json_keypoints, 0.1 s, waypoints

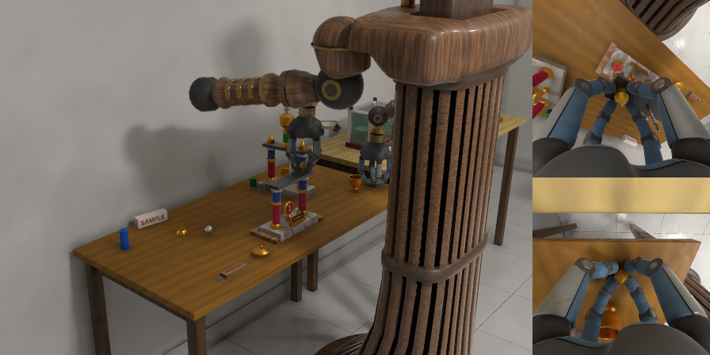R 431 -537 739, 0 0 -100, -71 70 0, 24, tips 0 -21 179, 21 0 179, 0 22 179, -22 0 179. L 446 -74 936, 0 10 -100, -98 18 2, 35, tips 0 27 179, 27 0 179, 0 -28 179, -27 0 179. Base. Camera -878 1619 1713, 62 -70 -36, -75 -66 -1
{"right": {"points": [431.3, -536.8, 858.7, 446.8, -552.2, 738.8, 415.7, -521.5, 738.7], "thumb": [0.0, -21.2, 178.9], "index": [21.3, -0.4, 179.1], "middle": [-0.3, 22.2, 179.0], "ring": [-22.1, 0.4, 178.6]}, "left": {"points": [446.1, -85.3, 1055.9, 418.7, -68.8, 937.0, 473.0, -78.8, 935.9], "thumb": [0.0, 27.3, 179.1], "index": [27.2, -0.2, 179.2], "middle": [-0.4, -27.5, 179.5], "ring": [-27.1, 0.3, 178.9]}, "base": [0.0, 0.0, 0.000]}

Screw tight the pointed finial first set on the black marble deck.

{"right": {"points": [431.4, -536.5, 858.9, 441.7, -547.1, 738.9, 420.9, -526.4, 738.9], "thumb": [0.0, -18.2, 177.6], "index": [15.7, -0.2, 176.1], "middle": [-0.3, 16.8, 176.7], "ring": [-17.6, 0.4, 176.4]}, "left": {"points": [445.8, -84.4, 1055.2, 419.7, -83.6, 934.8, 471.2, -62.0, 936.7], "thumb": [0.0, 27.7, 179.1], "index": [27.3, -0.2, 179.2], "middle": [-0.4, -27.3, 179.4], "ring": [-27.3, 0.3, 178.9]}}
